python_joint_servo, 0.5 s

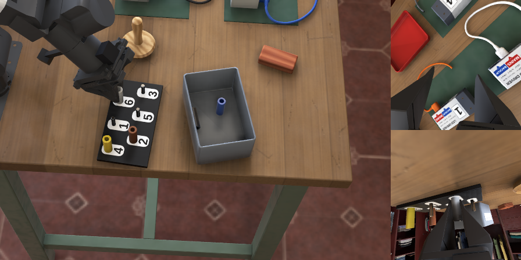R joints 4 -36 159 16 101 12, 293 -306 846, 66 -14 -74, 20 98 0, 15. L joints -18 -32 143 42 76 113, 325 302 920, 50 -8 -86, -70 -62 -34, 75. Camera 457 -899 1866, -1 47 -88, 99 12 5
right.servo_j([0.073, -0.628, 2.769, 0.279, 1.758, 0.206])
right.gripper.move(0.015)
left.servo_j([-0.314, -0.551, 2.492, 0.724, 1.335, 1.966])
left.gripper.move(0.075)

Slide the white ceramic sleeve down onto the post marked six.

right.servo_j([0.068, -0.622, 2.778, 0.264, 1.752, 0.205])
right.gripper.move(0.026)
